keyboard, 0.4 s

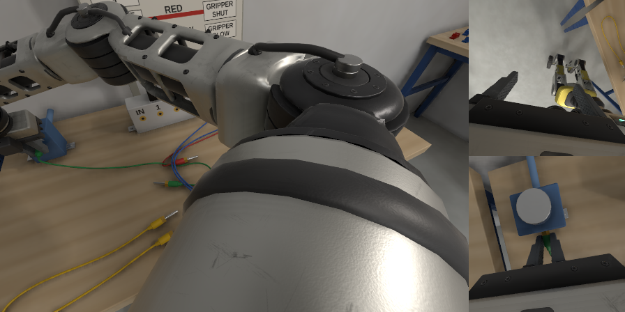R -483 380 354, -17 93 34, 90 0 44, 14. L -248 86 -280, 0 100 0, 36 0 93, 110. Base. Head -69 49. Camera 437, 0 75 66, 100 0 0

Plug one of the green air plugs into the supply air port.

R> a1 r1 z11
